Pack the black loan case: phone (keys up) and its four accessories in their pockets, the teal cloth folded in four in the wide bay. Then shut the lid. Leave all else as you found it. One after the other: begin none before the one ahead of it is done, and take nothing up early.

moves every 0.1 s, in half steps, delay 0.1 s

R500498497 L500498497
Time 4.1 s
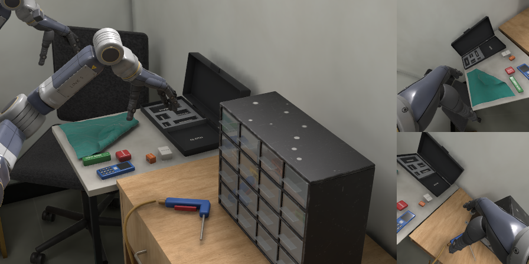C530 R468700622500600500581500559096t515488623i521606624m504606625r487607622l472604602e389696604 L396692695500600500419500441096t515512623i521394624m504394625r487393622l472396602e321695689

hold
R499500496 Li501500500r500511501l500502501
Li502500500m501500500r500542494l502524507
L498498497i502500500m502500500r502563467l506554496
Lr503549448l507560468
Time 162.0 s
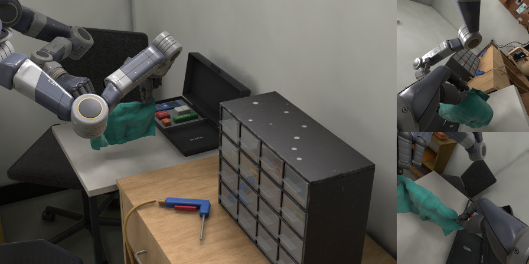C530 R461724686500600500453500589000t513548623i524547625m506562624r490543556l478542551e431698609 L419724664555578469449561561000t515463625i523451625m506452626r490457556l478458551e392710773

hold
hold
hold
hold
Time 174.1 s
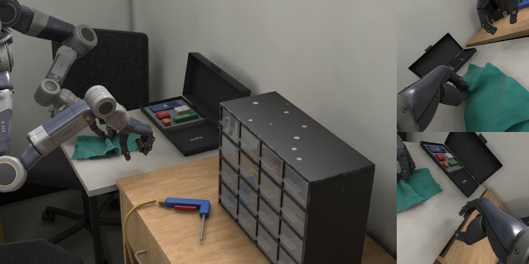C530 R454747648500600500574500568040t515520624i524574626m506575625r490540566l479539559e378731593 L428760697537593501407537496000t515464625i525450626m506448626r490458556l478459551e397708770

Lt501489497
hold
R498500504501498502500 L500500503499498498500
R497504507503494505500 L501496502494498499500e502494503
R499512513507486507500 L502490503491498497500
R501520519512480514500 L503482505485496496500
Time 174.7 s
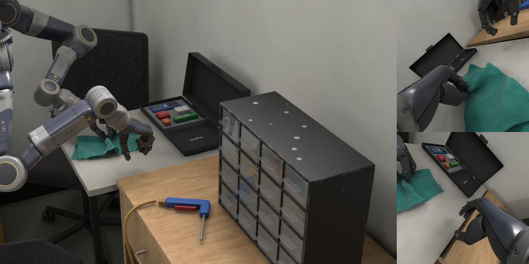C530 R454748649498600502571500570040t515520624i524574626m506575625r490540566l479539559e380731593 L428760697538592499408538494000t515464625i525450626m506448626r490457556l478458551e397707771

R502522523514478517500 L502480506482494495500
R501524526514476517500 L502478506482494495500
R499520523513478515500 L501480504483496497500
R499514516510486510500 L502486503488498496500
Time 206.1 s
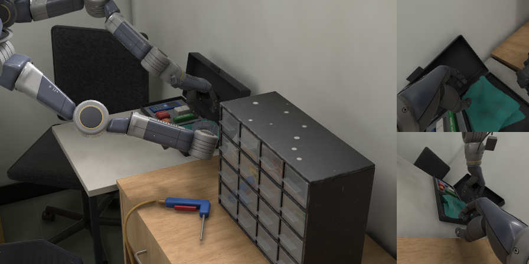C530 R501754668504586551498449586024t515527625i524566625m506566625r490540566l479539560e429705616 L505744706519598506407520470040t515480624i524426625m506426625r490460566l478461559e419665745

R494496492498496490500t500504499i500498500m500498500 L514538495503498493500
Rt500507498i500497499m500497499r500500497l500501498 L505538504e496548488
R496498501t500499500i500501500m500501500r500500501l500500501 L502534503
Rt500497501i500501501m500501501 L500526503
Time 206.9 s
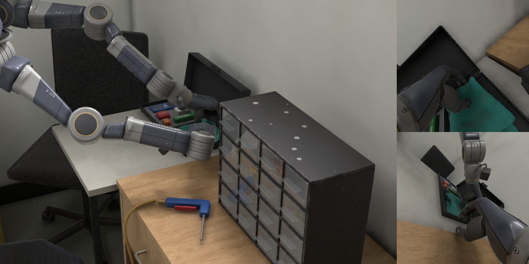C530 R500754665510586550490451587020t515529624i524564626m506564626r490540566l478539560e427707613 L511756704524597509409526469040t515481624i524426625m506426625r490460566l478461559e419678737

Lt500496500i500504500m500504500
Lt500495500i500505500m500505500
Li500505500m500505500
Lt500496500i500505500m500505500
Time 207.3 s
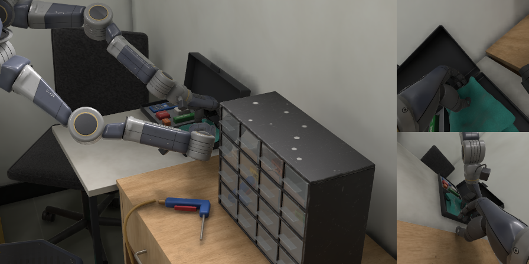C530 R500754665510586550490451587020t515529624i524564626m506564626r490540566l478539560e427707613 L511756704524597509409526469032t515477624i524430625m506430625r490460566l478461559e419678737

Lt500497500i500505500m500505500
Lt500497500i500505500m500505500
Lt500496500i500505500m500505500
Li500505500m500505500
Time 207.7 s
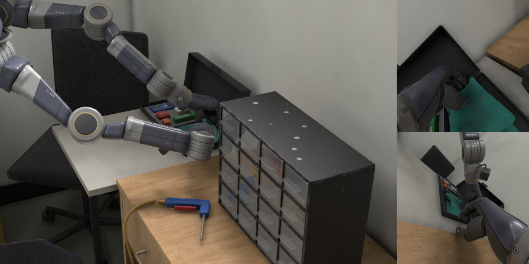C530 R500754665510586550490451587020t515529624i524564626m506564626r490540566l478539560e427707613 L511756704524597509409526469021t515473624i524437626m506437625r490460566l478461559e419678737

Lt500496500i500506500m500505500
Lt500496500i500506500m500505500
Lt500496500i500506500m500505500
Lt499496500i500506500m500505500
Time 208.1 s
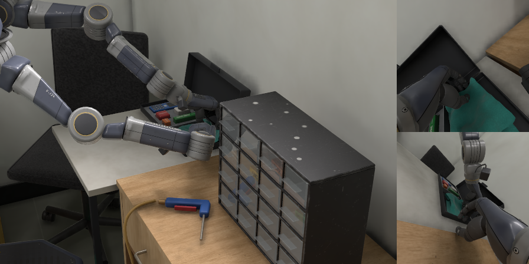C530 R500754665510586550490451587020t515529624i524564626m506564626r490540566l478539560e427707613 L511756704524597509409526469009t516468624i524444626m506443625r490460566l478461559e419678737

Lt499496500i500506500m500505500
Lt500496500i499506499m500505500
Lt500495500i499506498m500505500
Lt500495500m500505500
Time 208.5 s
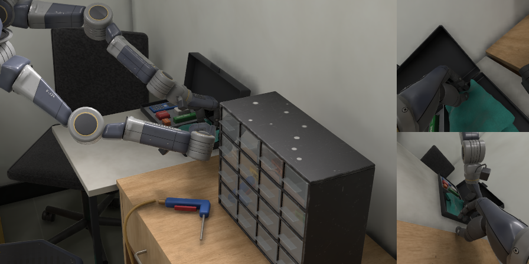C530 R500754665510586550490451587020t515529624i524564626m506564626r490540566l478539560e427707613 L511756704524597509409526469000t515464624i524450625m506449626r490460566l478461559e419678737

Lt500494500m500505500
Lt500493499
Lt501494498i499500500m500503498
Lt501490497i499503500m499506497r500500498l500500499
Lt501487496i499504499m499507496r500500497l501500497
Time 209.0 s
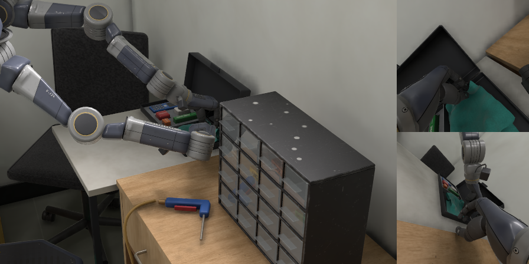C530 R500754665510586550490451587020t515529624i524564626m506564626r490540566l478539560e427707613 L511756704524597509409526469000t515463626i524451625m507450627r490460566l478461559e419678737

Lt501487496r500500497
L497496502r500500497l501499497
L493490500498498504500i498504498r500500497
L489484498496498508500r500500497l500500498
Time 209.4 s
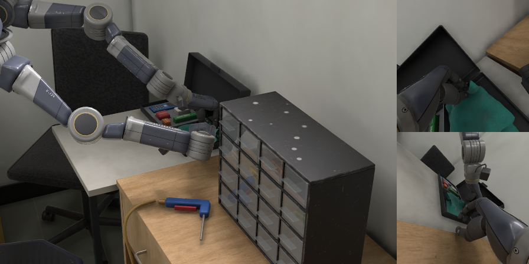C530 R500754665510586550490451587020t515529624i524564626m506564626r490540566l478539560e427707613 L511756704524597509409526469000t515463625i524451625m507450627r490460562l479460556e419678737

L485478496495496513500r500500497l500500498
L482472495494496516500m499508496l500500498
L481472494494496516500r500499497l500499498
L480472492493494515500l500499498
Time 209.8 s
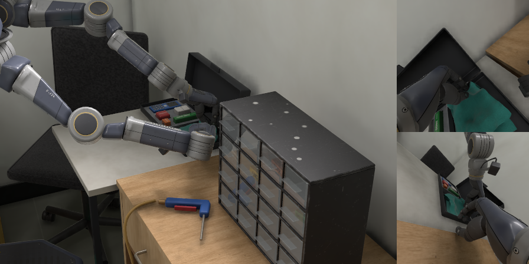C530 R500754665510586550490451587020t515529624i524564626m506564626r490540566l478539560e427707613 L508752703515599506407516466000t515463625i523451625m507450627r490460559l479460553e419675738

L478474493493494515500
L478474493495496513500r499499499l500499499
L477476492495496513500
L476478490495494513500r500499499
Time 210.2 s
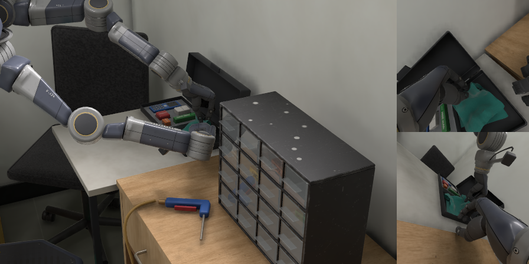C530 R500754665510586550490451587020t515529624i524564626m506564626r490540566l478539560e427707613 L503747701504600502408505462000t515463625i523451625m507450627r490459557l478459552e419672740

L480480492495494511500r500498499e499486496
L483484493496496508500
L488490496497498507500
L494496502500500503500
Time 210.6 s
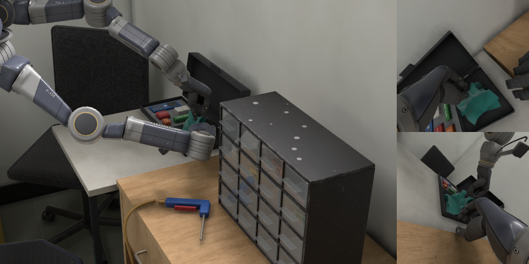C530 R500754665510586550490451587020t515529624i524564626m506564626r490540566l478539560e427707613 L499743698496600498409496458000t515463625i523451625m507450627r490457556l478458551e419669740

hold
hold
hold
hold
R494496502
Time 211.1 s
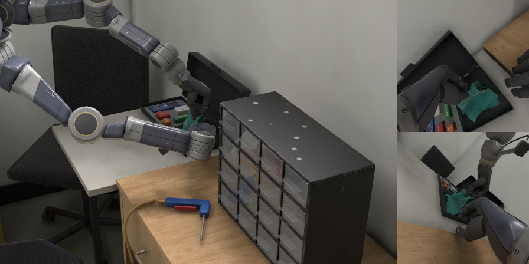C530 R500754665510586550490451587020t515529624i524564626m506564626r490540566l478539560e427707613 L499743698495600498409495458000t515463625i523451625m507450627r490457556l478458551e419669740

hold
R494498502
hold
hold
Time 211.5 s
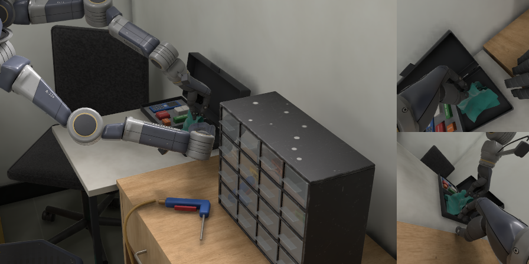C530 R500754665510586550490451587020t515529624i524564626m506564626r490540566l478539560e427707613 L499743698495600498409495458000t515463625i523451625m507450627r490457556l478458551e419669740

hold
L494492499502500503500
L489486495505498507500
L483478493505498511500
L480474492506498513500
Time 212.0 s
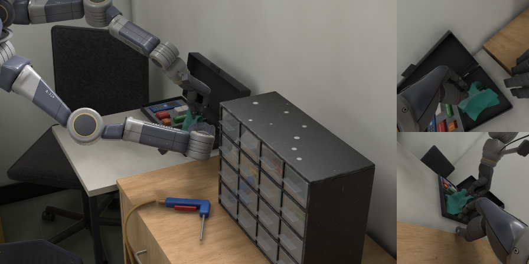C530 R500754665510586550490451587020t515529624i524564626m506564626r490540566l478539560e427707613 L498741698493600500410493458000t515463625i523451625m507450627r490457556l478458551e420668738

L476476490506496513500
L472484488505494514500
L470490485502496513500
L468494486500496510500
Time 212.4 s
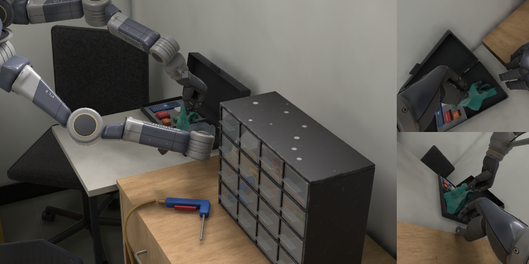C530 R500754665510586550490451587020t515529624i524564626m506564626r490540566l478539560e427707613 L492737695481598504412485454000t515463625i523451625m507450627r490457556l478458551e420667733

L471496486499496508500
L476498490499496508500
L485498496
hold
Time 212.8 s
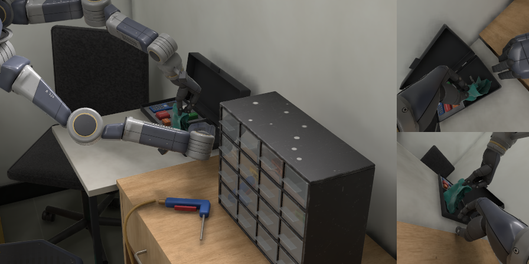C530 R500754665510586550490451587020t515529624i524564626m506564626r490540566l478539560e427707613 L487736692476597503415480452000t515463625i523451625m507450627r490457556l478458551e420666732

hold
hold
hold
hold
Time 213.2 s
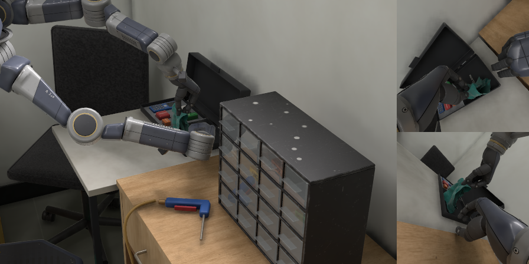C530 R500754665510586550490451587020t515529624i524564626m506564626r490540566l478539560e427707613 L487736692475597503415479452000t515463625i523451625m507450627r490457556l478458551e420666732

hold
L491496497501498502500
L483492493502496503500
L479488490503496505500
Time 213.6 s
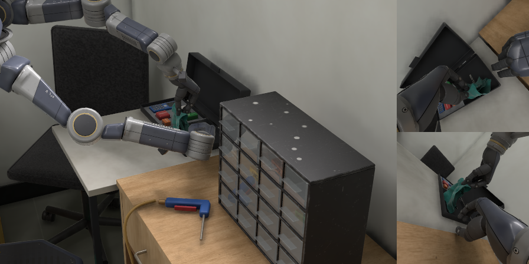C530 R500754665510586550490451587020t515529624i524564626m506564626r490540566l478539560e427707613 L486736692474597503415479451000t515463625i523451625m507450627r490457556l478458551e420666732

L478488489505496507500e498492477
L479490490505496507500
L481490494503498505500
L488494496502498503500
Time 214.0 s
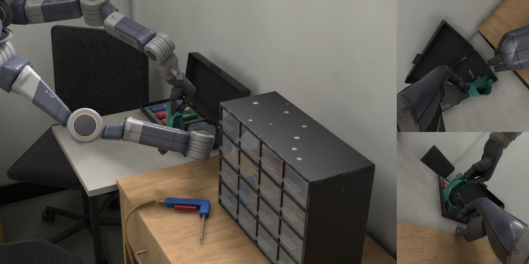C530 R500754665510586550490451587020t515529624i524564626m506564626r490540566l478539560e427708613 L482734689470595505418477448000t515463625i523451625m507450627r490457556l478458551e419665729

hold
L497498502
hold
hold
hold
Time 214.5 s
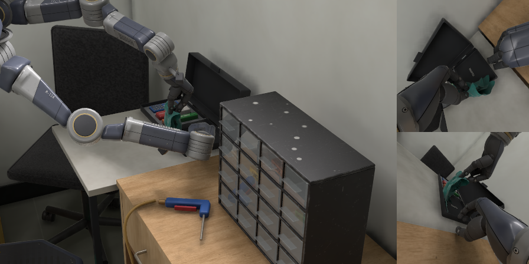C530 R500754665510586550490451587020t515529624i524564626m506564626r490540566l478539560e426708613 L481733689469595506419476447000t515463625i523451625m507450627r490457556l478458551e419664728

hold
L493494500
L488488496
L484486494
L480488492
L478494493
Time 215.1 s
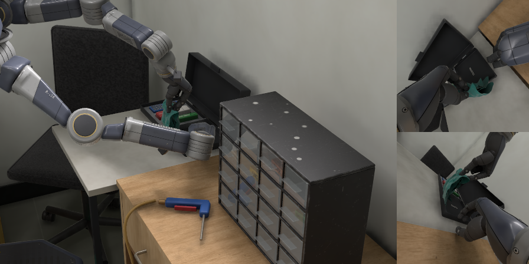C530 R500754665510586550490451587020t515529624i524564626m506564626r490540566l478539560e427708613 L478731688469595506419476447000t515463625i523451625m507450627r490457556l478458551e419663729

L481500494
L492506499497502500500
L505510507496500498500
L512510511498500497500
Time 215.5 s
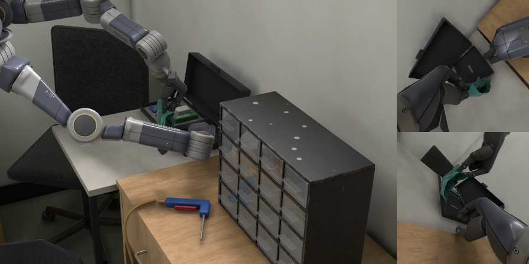C530 R500754665510586550490451587020t515529624i524564626m506564626r490540566l478539560e427707613 L476732687469595505418476448000t515463625i523451625m507450627r490457556l478458551e420663731

L515508511498502497500
L515508511498502497500
L516506513498502497500
L515504511498502497500
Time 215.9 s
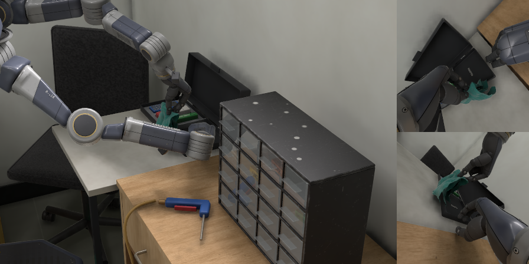C530 R500754665510586550490451587020t515529624i524564626m506564626r490540566l478539560e427707613 L480734688471596504417477449000t515463625i523451625m507450627r490457556l478458551e420664731

L511502509498502497500
L505500507
hold
hold
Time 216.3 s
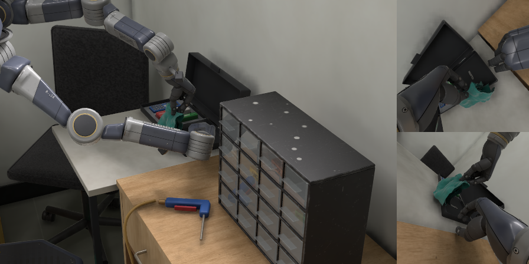C530 R500754665510586550490451587020t515529624i524564626m506564626r490540566l478539560e427708613 L483735690473596503416478450000t515463625i523451625m507450627r490457556l478458551e420665732

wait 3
L503506505499500498500
L507512507498502497500e500506500
L510516510497502495500e501502502
L512516511497502495500e501510504
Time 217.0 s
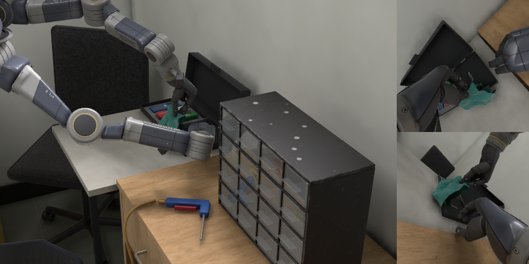C530 R500754665510586550490451587020t515529624i524564626m506564626r490540566l478539560e427707613 L485737691475597502415479451000t515463625i523451625m507450627r490457556l478458551e420666733

L514514512498502494500e500514503
L516512513498502494500
L519510513498502494500
L517510515498500494500
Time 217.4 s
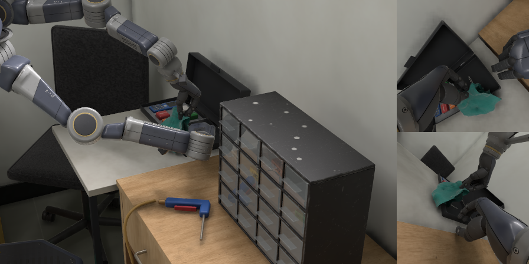C530 R500754665510586550490451587020t515529624i524564626m506564626r490540566l478539560e427707613 L489740693478598501414481453000t515463625i523451625m507450627r490457556l478458551e420668734

L516508513497500492500
L517508515499500491500
L517510515500500493500
L518510512500500493500
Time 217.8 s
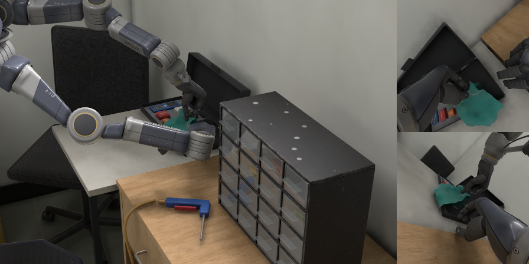C530 R500754665510586550490451587020t515529624i524564626m506564626r490540566l478539560e427707613 L493742696483599500413485453000t515463625i523451625m507450627r490457556l478458551e420669734

L517510510501500492500
L516512513501500492500
L515512511500502493500
L515514511500502493500
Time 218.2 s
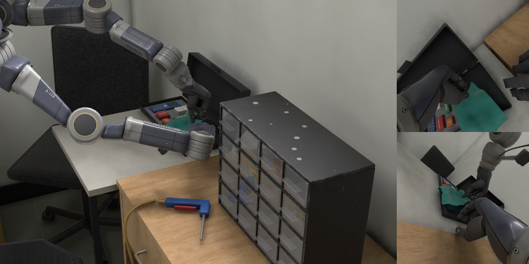C530 R500754665510586550490451587020t515529624i524564626m506564626r490540566l478539560e427707613 L498745698488599500412490453000t515463625i523451625m507450627r490457556l478458551e420672734

L514516512501500492500
L512516511503500493500
L511514509501500494500
L508512509501500494500
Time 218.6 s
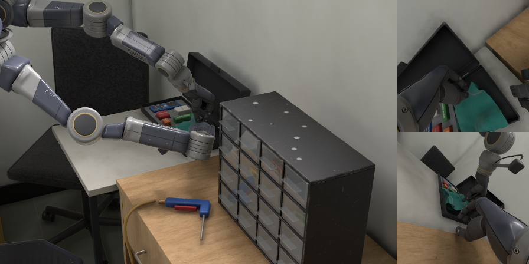C530 R500754665510586550490451587020t515529624i524564626m506564626r490540566l478539560e427707613 L502749700493600501412495453000t515463625i523451625m507450627r490457556l478458551e419675732

L505506507
hold
hold
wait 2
L500500503498502501500
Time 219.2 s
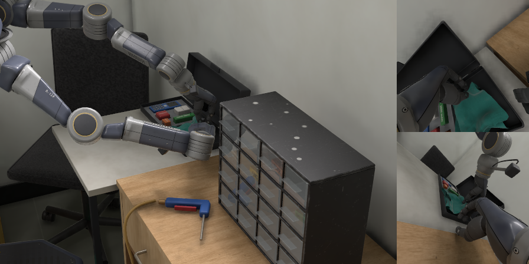C530 R500754665510586550490451587020t515529624i524564626m506564626r490540566l478539560e427707613 L503751701495600502412497453000t515463625i523451625m507450627r490457556l478458551e419676732

L503504505498506501500
L505510507497508502500
L507514507495510503500
L507514507495512503500
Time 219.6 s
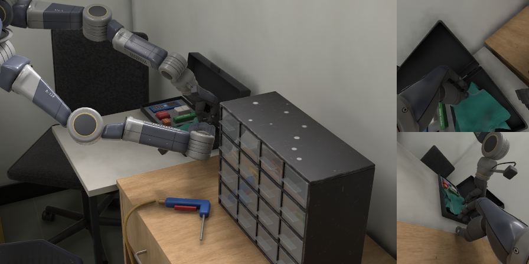C530 R500754665510586550490451587020t515529624i524564626m506564626r490540566l478539560e427707613 L505752702493600500410494457000t515463625i523451625m507450627r490457556l478458551e419677732

L507512507497512502500
L507512507497510502500
L505512507497510502500
L502512506498510501500
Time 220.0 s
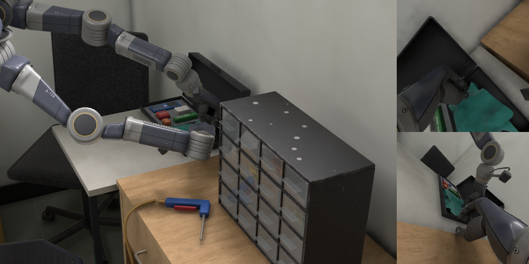C530 R500754665510586550490451587020t515529624i524564626m506564626r490540566l478539560e427707613 L507756703490600498406490467000t515463625i523451625m507450627r490457556l478458551e418682729

L502512506497510500500
L502510506497508500500
L500506507497506500500
L497502502
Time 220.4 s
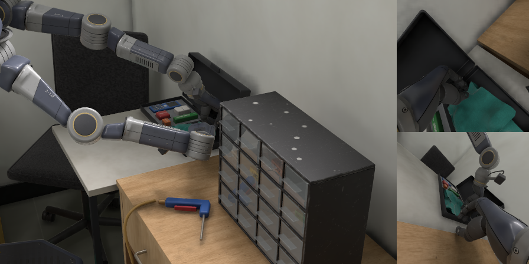C530 R500754665510586550490451587020t515529624i524564626m506564626r490540566l478539560e427707613 L509758704490599497405490472000t515463625i523451625m507450627r490457556l478458551e418683728

L497500502500500500500
hold
hold
R492492499497504500500 L491496501m499507496
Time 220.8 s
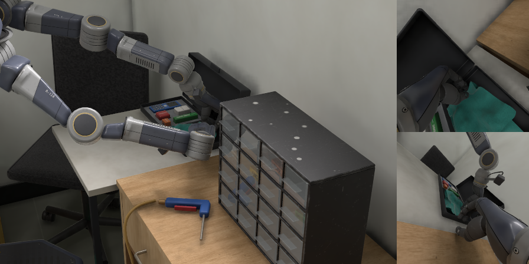C530 R500754665510586550490451587020t515529624i524564626m506564626r490540566l478539560e427707613 L509759704490599497404489473000t515463625i523451625m507450627r490457556l478458551e417684727

R485484496492508503500 L491494501t501492497i500501500m499502497r500501502l501501501
R474474491487516506500e458532451 L490492500t501501499i500492501m500493499r500501504l500501502
R468464488483522507500t500498500i500503500m500503500e450532442 L489492498t500507499i500487501m500488499r500503507l501502507
R461462486481526508500t500489500i500511500m500511500e450526449 L490494500t500509500i500485501m500488500r500502507
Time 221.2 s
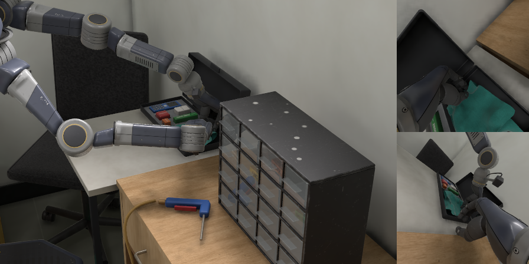C530 R496749663512591541502459591021t515529624i524565626m506565626r490540566l478539560e418714603 L508758703490599497404490473005t515463624i524444626m507444625r490459560l478460554e418683730

R461462486481528511500t500481500i500519500m500519500 L491494501i500492499l500501504
R464466484480526514500 L492484503t500502500i500498499l500500502
R467472484481524515500 L495468503r500500502
R476480487485518513500 L495454503500500497500e506468523
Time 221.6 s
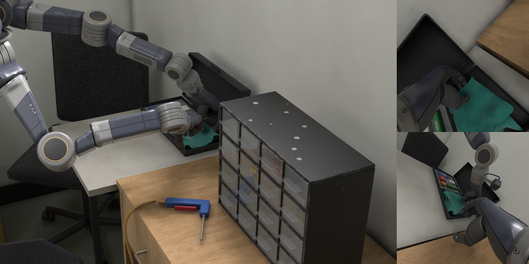C530 R489743659511596526521472594056t515512624i524582626m506583626r490540566l478539560e411716597 L507756703490599497404490473018t515470624i524436625m506436626r490460565l479461559e418682732

R483486493490512510500i500501500 L490448507502500496500t500503500i500497500m500497499e506458533
R489492495t500499500 L479452519502500489500t500512500i500489500m500489499
R494496499498502501500 L470458531505500482500t500520500i500481500m500481500
L463462541506500477500t500517500i500484500m500484500
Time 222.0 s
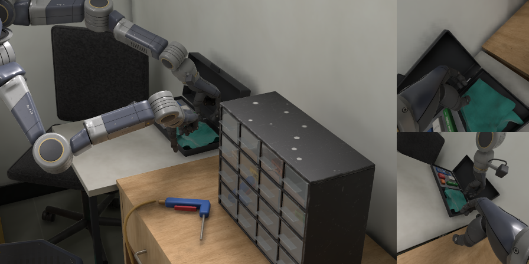C530 R486741656507598520530479593060t515509624i524584626m506584626r490540566l478539560e409716594 L505746706496600499404496472033t515477624i524429626m506429625r490460566l479460559e419673742

L455460544508502473500m500491500
L455462544508502473500
L464472532505500479500i500499500e482466544
L477482519504500488500
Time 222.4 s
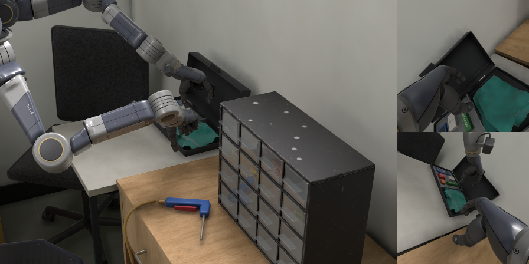C530 R486741657507598519530480593060t515509624i524584626m506584626r490540566l478539560e409716593 L497737716518598505405519473060t515491624i524416625m507416625r490460566l479460559e414661762

hold
hold
hold
hold
